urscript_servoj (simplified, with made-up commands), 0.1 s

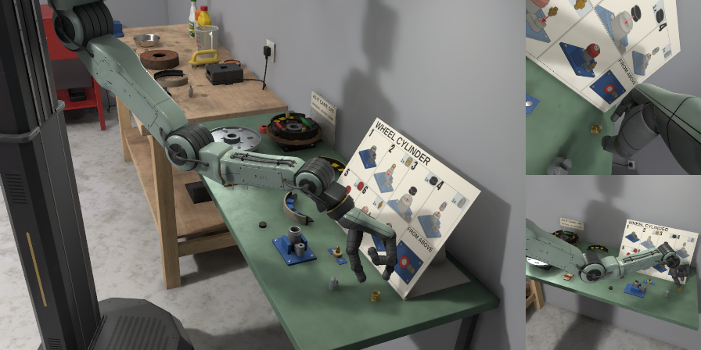R joints 28 46 54 6 -53 -44, 810 -367 947, 11 -41 -90, 99 12 6, 20, tips 20 29 148, 20 83 150, 8 52 90, -13 48 80. Torso joints 679. Base. Camera 601 -1313 1728, -4 87 -49, 100 6 2
servoj([0.4804, 0.7967, 0.9391, 0.1099, -0.9247, -0.7647])
rq_move(211)
set_thumb([0.020, 0.029, 0.148])
set_index([0.020, 0.083, 0.150])
set_middle([0.008, 0.052, 0.090])
set_ring([-0.013, 0.048, 0.080])
set_torso([0.679])
set_base([0.000, 0.000, 0.0000])

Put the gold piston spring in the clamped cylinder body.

servoj([0.4804, 0.8224, 0.8303, 0.1389, -0.8464, -0.8060])
rq_move(210)
set_index([0.020, 0.084, 0.150])
set_middle([0.008, 0.053, 0.090])
set_ring([-0.013, 0.049, 0.080])
